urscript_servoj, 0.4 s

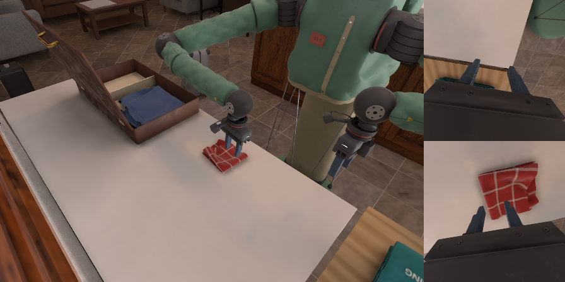R joints 72 36 -88 120 73 -93 89, 605 -45 73, 0 -5 -100, -8 -100 5, 42. L joints 86 71 -90 139 80 -86 -27, 530 294 189, 10 -1 -99, -99 10 -10, 61. Torso joints 685. Base. Camera 1146 394 736, -52 -53 -67, -72 69 1
servoj([1.2582, 0.6261, -1.5283, 2.0970, 1.2678, -1.6220, 1.5496]) # right
rq_move(158) # right
servoj([1.4923, 1.2424, -1.5703, 2.4310, 1.3951, -1.4966, -0.4718]) # left
rq_move(114) # left
set_torso([0.685])
set_base([0.000, 0.000, 0.0000])

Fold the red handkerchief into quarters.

servoj([1.2367, 0.5858, -1.5742, 2.0563, 1.2227, -1.6133, 1.5504]) # right
servoj([1.4918, 1.2419, -1.5707, 2.4315, 1.3941, -1.4963, -0.4708]) # left
set_base([0.000, 0.000, -0.0001])
